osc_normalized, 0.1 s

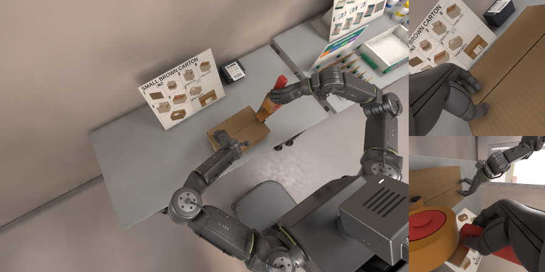R 509 -179 332, 70 4 -72, -12 99 -6, 15, tips 16 24 105, 18 53 106, 4 51 105, -10 49 102, -22 48 91. L 519 72 136, 1 0 -100, -98 17 -1, 27, tips 13 -23 103, 18 -62 105, 4 -65 105, -10 -68 102, -23 -70 92. Base. Camera 293 253 1061, 31 -12 -95, -55 -83 -8

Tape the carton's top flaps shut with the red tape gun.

[0.000, 0.000, 0.000, 0.000, 0.000, 0.000, 0.98, 0.000, 0.000, 0.000, 0.000, 0.000, 0.000, 0.000, 0.000, 0.000, 0.000, 0.000, 0.000, 0.000, 0.000, 0.000, 0.000, 0.000, 0.000, 0.000, 0.000, 0.000, -0.01, 0.000, 0.000, 0.000, 0.000, 0.000, 0.000, 0.000, 0.000, 0.000, 0.000, 0.000, 0.000, 0.000, 0.000, 0.000, 0.000, 0.000, 0.000]
